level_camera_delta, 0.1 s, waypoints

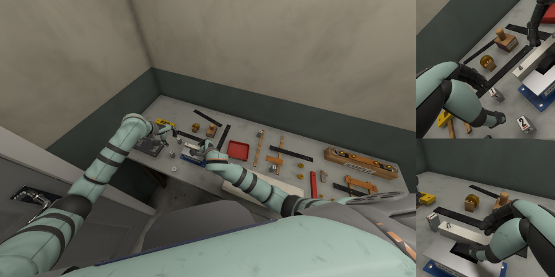R -42 563 345, -59 77 25, 38 0 92, 29, tips 13 18 105, 18 60 106, 3 60 106. L -172 537 375, 12 99 -7, -48 0 -88, 45, tips 12 -11 105, 18 -68 106, 4 -68 106. Base. Head -12 53. Camera 645, 0 81 58, 100 0 0

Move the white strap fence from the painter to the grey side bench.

R501508500500500500500t500500500m500500500 L500500500500501500501t500500500i500500500m499499500 B500500500 E501499
